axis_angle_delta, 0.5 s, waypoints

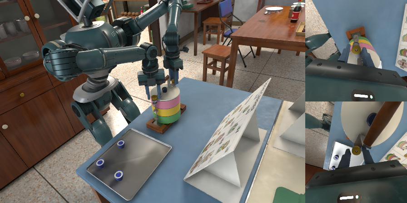R 422 -36 191, 0 0 -100, 79 62 0, 35. L 423 130 189, 0 0 -100, 87 -48 0, 35. Base. Camera 899 -582 667, -55 61 -57, 79 61 -11

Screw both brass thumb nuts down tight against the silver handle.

right position: 0.0 0.0 0.0; rotation: 0.00 0.00 1.00 35.3; gripper: 1.4
left position: 0.0 -0.1 0.0; rotation: 0.00 0.00 1.00 35.7; gripper: 1.6
base: 0.0 0.0 0.0
